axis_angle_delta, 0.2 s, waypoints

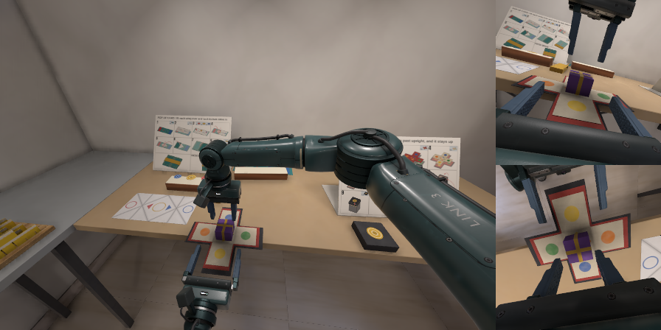R 486 46 891, 1 -2 -100, 17 98 -1, 56. L 412 62 820, 98 -18 9, -18 -98 2, 110. Base. Camera 119 -6 1278, 86 -6 -50, -6 -100 0

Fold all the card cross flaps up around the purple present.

right gripper: 5.1
left position: 0.0 0.0 0.0
base: 0.0 0.0 0.0
